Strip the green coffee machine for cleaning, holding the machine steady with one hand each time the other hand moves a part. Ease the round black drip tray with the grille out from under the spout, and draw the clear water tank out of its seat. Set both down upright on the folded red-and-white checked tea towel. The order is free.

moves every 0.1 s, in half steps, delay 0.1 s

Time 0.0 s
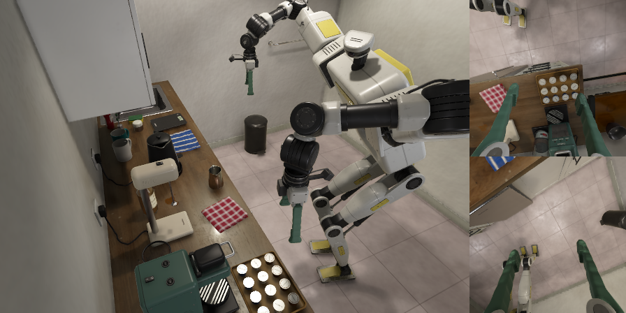C537 R517668618500600500495500600124e577572658 L536671390500600500505500400124e606572378

hold
R500500497494498503500 L499498499502504504500
R501502493487496507500 L497498497503510508500
R504504487478494515500 L497494494505518515500
R505506483468492525500 L494492492506526522500
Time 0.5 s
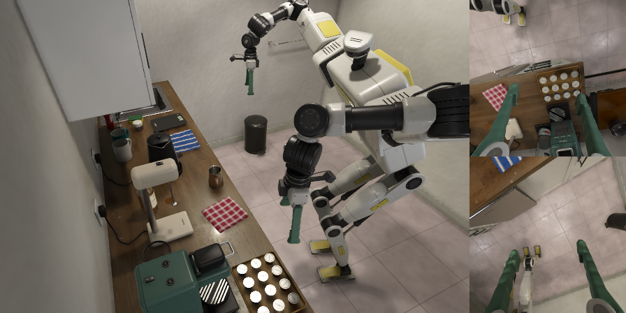C537 R517668616494599491492509599124e582577665 L535670389493600503497502400124e611574374

R507506481464490529500 L493492490506530528500
R506506479464490529500e580596587 L491492489504530528500
R504504479466492531500e578600571 L485494486502530527500
R502504480468494531500e578602560 L481498482501528525500
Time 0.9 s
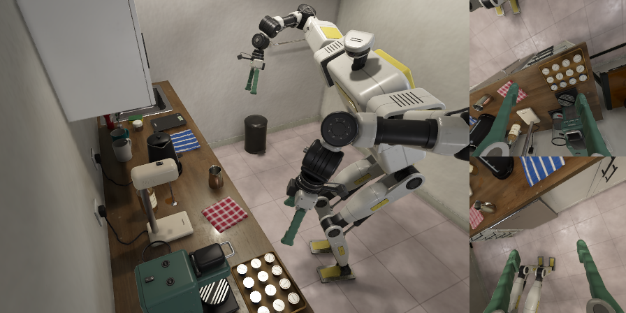C537 R519669612474589464480532593124e599597683 L533668387474596510474503404124e625585365

R504504481470494529500 L480500481499528527500
R504504481474494528500 L477500481498526526500
R504504481477496528500 L475502480498524523500
R501502482477496528500 L474502478496522521500
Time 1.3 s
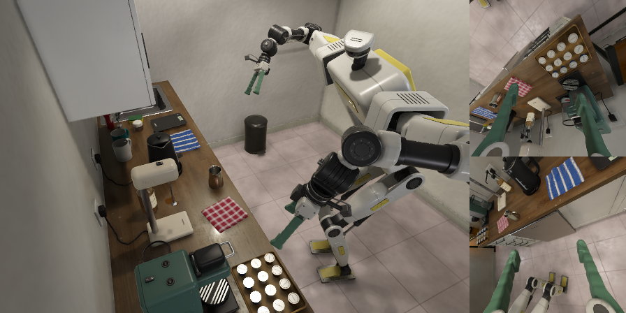C537 R519670608458572446468544584124e613624692 L528668383459590517455496411124e633599359

R499504475477496530500e542652496 L470504477495524523500
R500504467477494533500e543648483 L465506473495526526500e515544490
R497504453478494535500e542634473 L461508469495528528500e518530495
R493504438480492539500e534618466 L457506464492530531500
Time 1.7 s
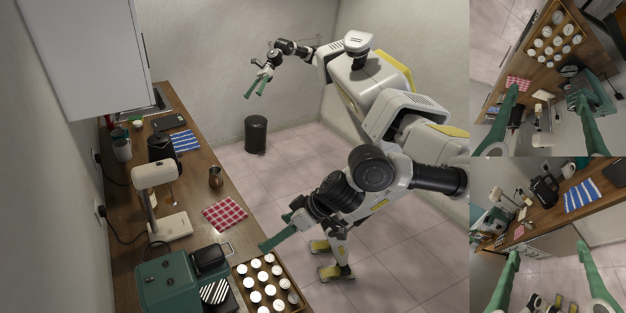C537 R519671601445550433453548574124e622655689 L521669377446581523440483422124e637609356

R488504420484492540500 L455508463491532533500
R482504406490492537500 L455508463493532534500
R477504402497490533500 L458508463491530536500
R476504406499490527500e444564461 L465508464490528534500
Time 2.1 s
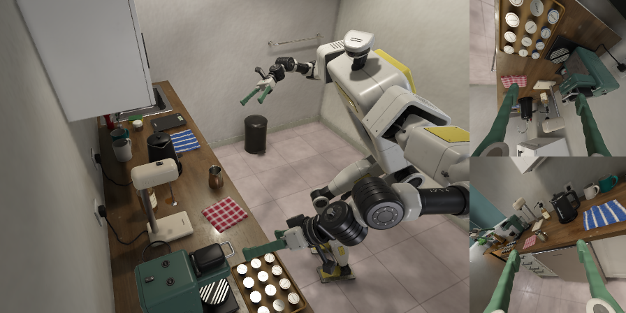C537 R515672581439528426436538567124e620673682 L511671369434568534430461440124e638614356

R478504410502492521500e433566451 L471506467488526533500
R476504409508492518500e421558447 L471506470490526534500
R475504407512490514500e409548445 L474506470488526536500
R472506405513488512500 L475508468487524537500
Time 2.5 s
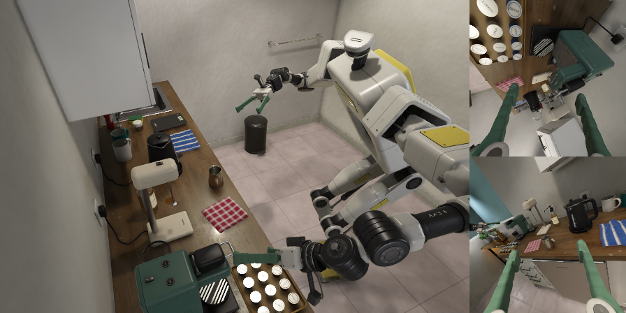C537 R510672560441522423427525563124e603686670 L505673362427553543432439459124e636620355

R470506403514488511500 L476506467487524540500
R472504402514488508500 L478508468487522540500
R470504403516488507500 L479508467487520540500
R470504403517486508500 L479508467486518541500
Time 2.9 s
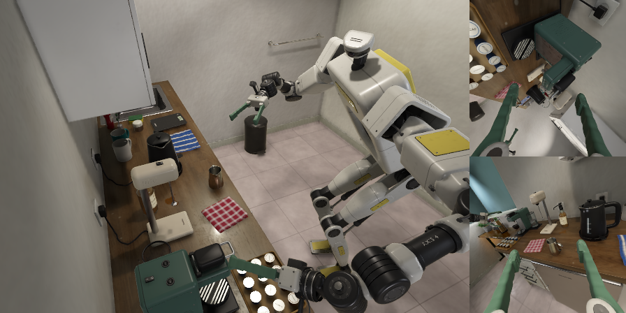C537 R504673538446527420420512558124e581691654 L501674355422535552448417478124e630630355

R470504400516486509500 L478506468487518543486
R472504402514488511500 L479506469486514544500
R473504400516488512460 L478504471486512544500
R474504402516488515460 L477506472487508543500
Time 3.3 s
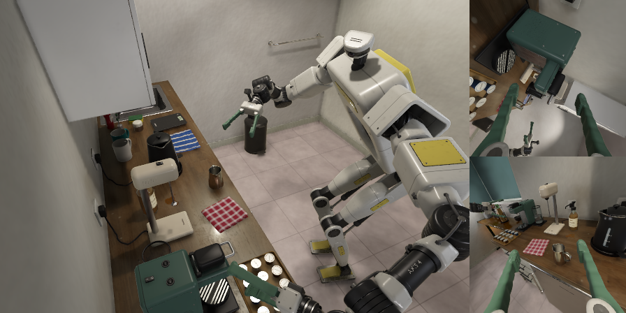C537 R497674516452532418413498550124e563690635 L496675348420514559477403492115e620644357

R474506402515488517460 L474504478488506539500
R477506402516488518500 L476506488491504527500
R479506400516490521460 L479502496495500517500
R480506402515490525460 L487500502497500509500
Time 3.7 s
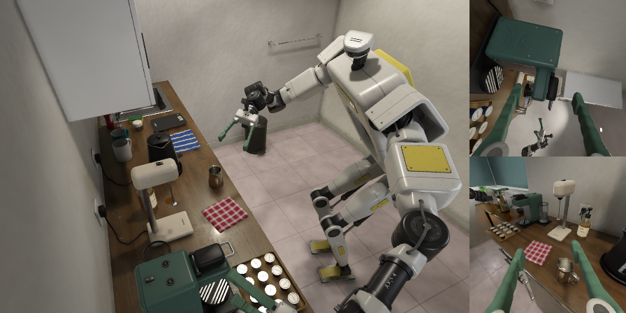C537 R492675493455536418411480540087e552688616 L491676345421501561499400500110e608652361

R483506401514490529460
R484508400515492536460
R489510398518492542460e487490435
R496512400518494550460e490490441
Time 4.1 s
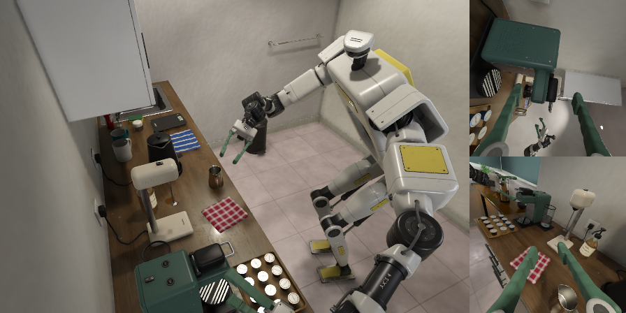C537 R489677470453534419417452529029e548685599 L491676345421500561500400500110e607652361

R497512401519494559471e495492444
R500514404522496562500e495488441
R499512408522496559500e493478438
R498512421517498549500e493478441
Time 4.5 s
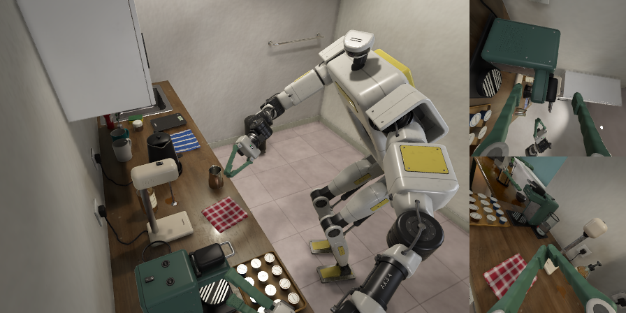C537 R489680448444524421445418514000e546681585 L491676345421500561500400500110e607652361

R495508438511498538500
R493506458506500522500
R492502476503500511500
R495500490
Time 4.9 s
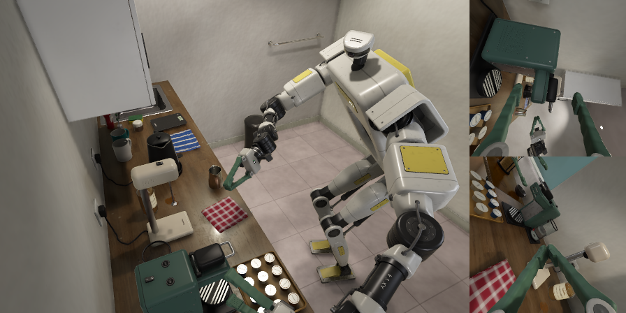C537 R488681438440518422462408508000e545677576 L491676345421500561500400500110e607652361

hold
R500500500
hold
L499500501
L492500506
L482502513
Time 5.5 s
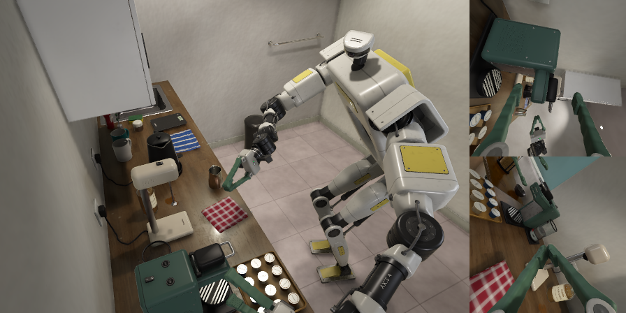C537 R488681438440518422463408508000e545677576 L490676345421500561500400500110e607652361

L468502522
L461502527
L460502528
L463502525
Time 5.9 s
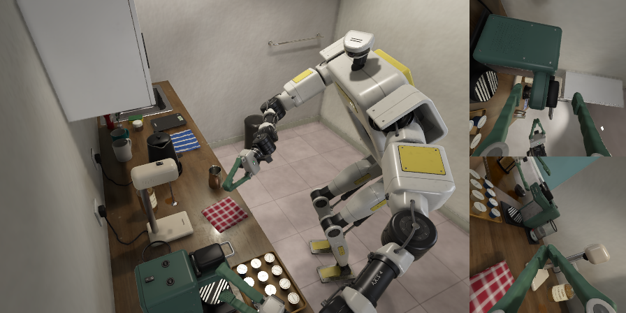C537 R488681438440518422463408508000e545677576 L483677350421500561500400500110e602653363

L468502522
L469500521
L472502521
L472500521
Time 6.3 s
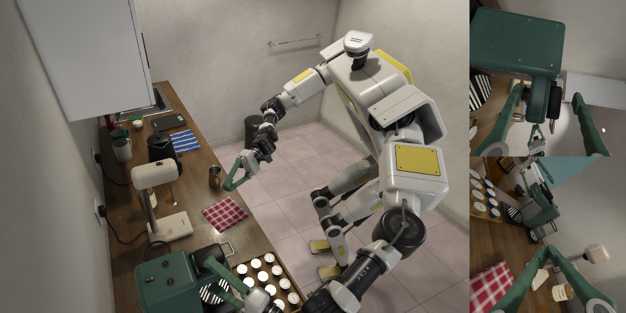C537 R488681438440518422463408508000e545677576 L476677355421500561500400500110e597653365

L476500516
L482500513
hold
L497500503
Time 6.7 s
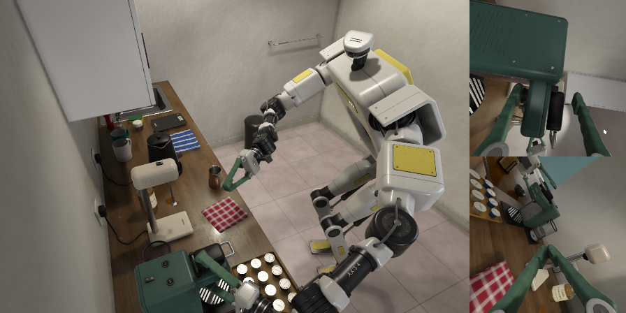C537 R488681438440518422463408508000e545677576 L471677359421500561500400500110e595654366

hold
L500500500500500500460
L500500500500500500460
L500500500500500500460
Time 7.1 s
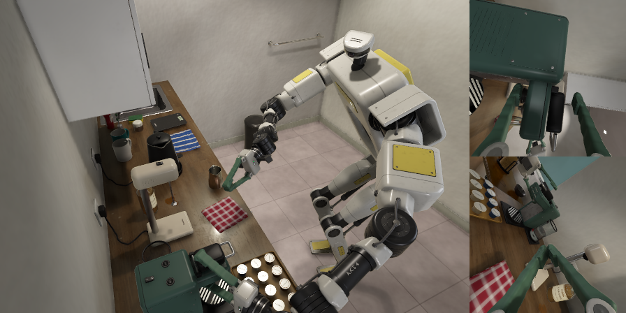C537 R488681438440518422463408508000e545677576 L471677359421500561500400500105e595654366

L500500500500500500460
L500500500500500500460
L500498500501500501460
L500494500501500501490
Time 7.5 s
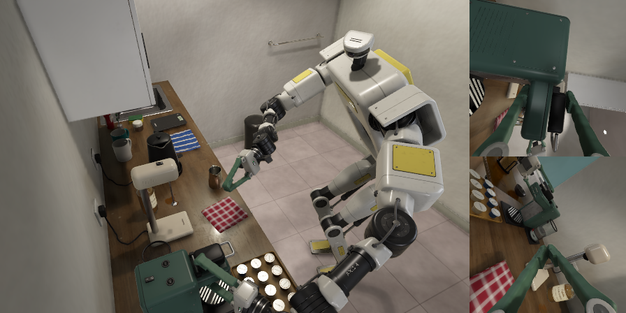C537 R488681438440518422463408508000e545677576 L471678359421501561499400500075e595654366

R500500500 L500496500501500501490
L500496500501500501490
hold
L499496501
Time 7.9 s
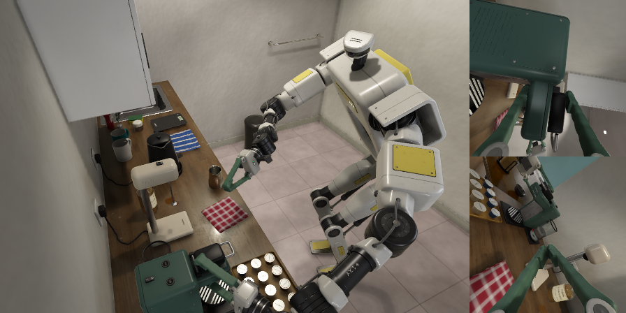C537 R488681438440518422463408508000e545677576 L471678359421500561500400500074e595654366

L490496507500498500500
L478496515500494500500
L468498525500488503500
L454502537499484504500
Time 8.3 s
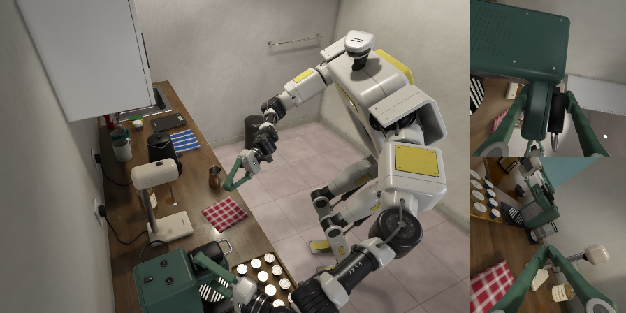C537 R488680437440517422463407508000e546677576 L469677361417502556497400499074e599655365

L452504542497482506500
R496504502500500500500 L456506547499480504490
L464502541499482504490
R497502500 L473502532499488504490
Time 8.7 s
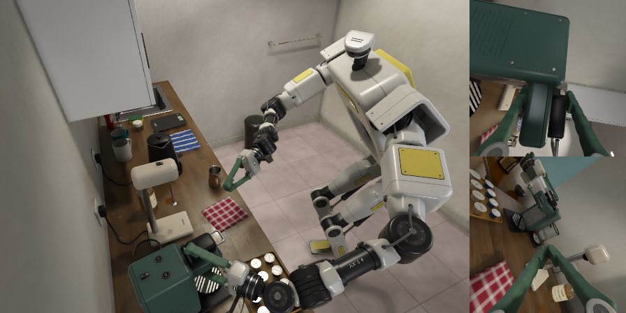C537 R488680437440517422463407508000e546678576 L463677368410501544498400500076e605659364

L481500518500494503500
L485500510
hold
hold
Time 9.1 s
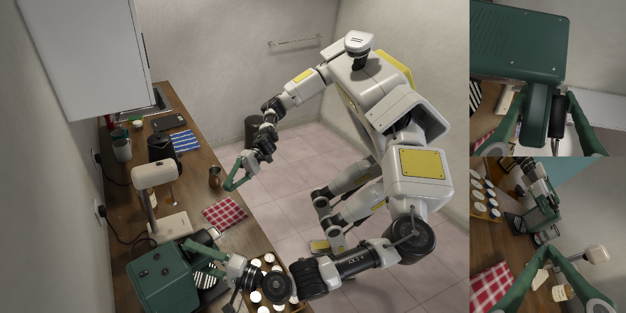C537 R488681437440517422463407508000e546677576 L462677370409502541498400500076e606659364

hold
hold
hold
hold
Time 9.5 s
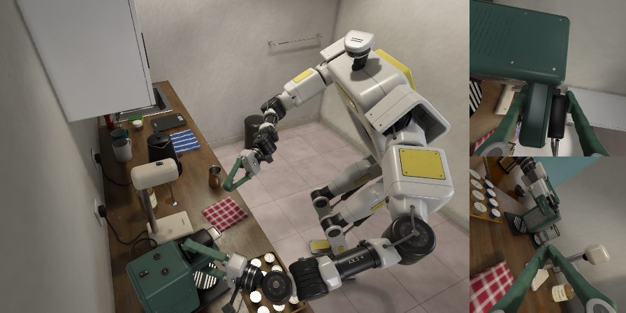C537 R488681437440517422463407508000e546677576 L462677370409502541498400500075e606659364

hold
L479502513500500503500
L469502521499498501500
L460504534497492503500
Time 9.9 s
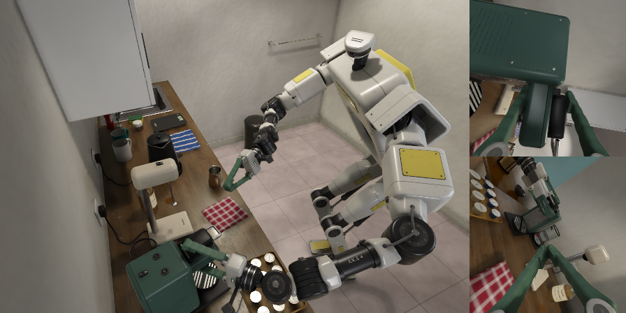C537 R489680437440517422463407508000e546677575 L461676370408503540496400499075e605658364

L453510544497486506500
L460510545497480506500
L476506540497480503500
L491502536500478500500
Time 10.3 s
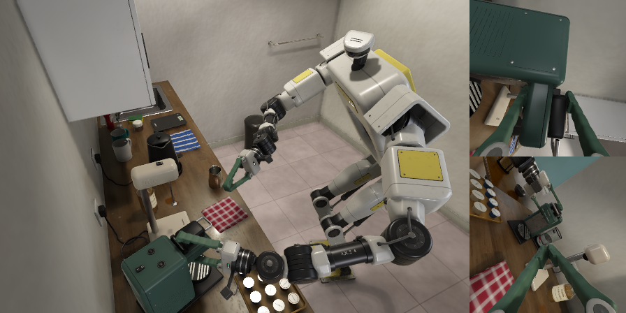C537 R488681437440517422463407508000e546677576 L455678378403501525499400501075e607663365

L500498533501474499500
L507498534501472499500
L514498538501472496500
L525498543501472496500
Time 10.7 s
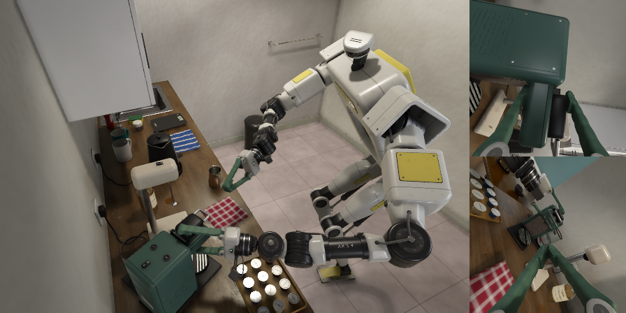C537 R487681437440518422463408508000e546677575 L456677384400500507500400500075e609667366

L532498544501474496500
L535498544500484494500e508504500
L537498546500494494500e510496495
L532498544500500494500e513492493
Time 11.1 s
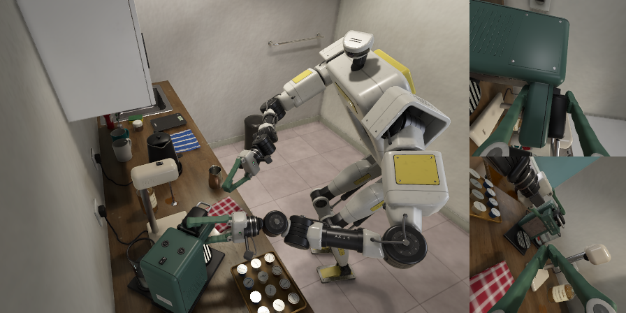C537 R487681437440518422463408508000e546677575 L462677389401499487501400500074e610672368

L532498544
R503496506 L524500536503508494500
hold
hold
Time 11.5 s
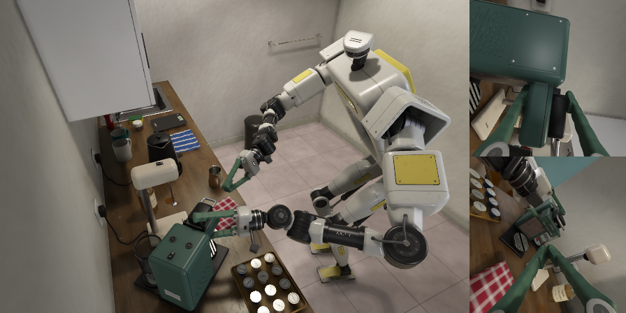C537 R487681437440518422463408508000e546677576 L465678393401500488500400499075e611672368

L508498515
hold
hold
hold
